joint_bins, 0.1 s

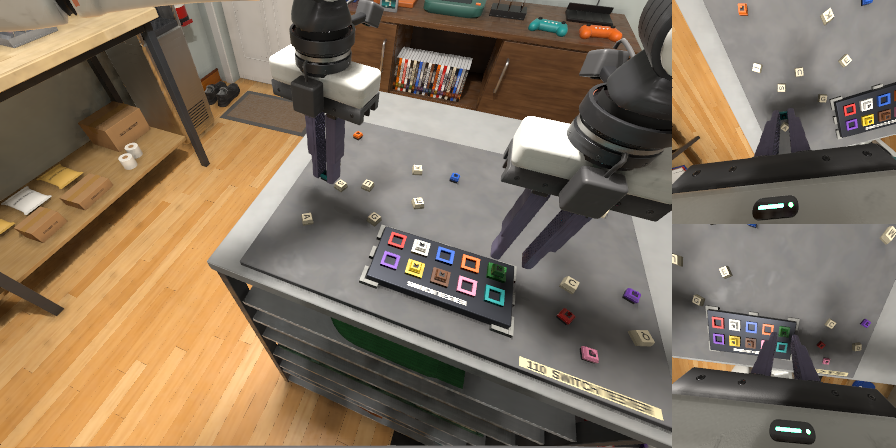R joints 113 58 -102 126 105 -89 89, 355 -226 87, 0 0 -100, -38 -92 -1, 26. L joints 108 9 -104 73 110 -85 29, 507 15 86, 1 0 -100, -53 -85 -1, 15. Torso joints 350. Base. Head 0 52. Camera 145 0 412, 62 0 -79, 0 -100 0

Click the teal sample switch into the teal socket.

128 128 128 128 128 128 128 53 128 128 128 128 128 128 128 25 128 128 128 128 128 128
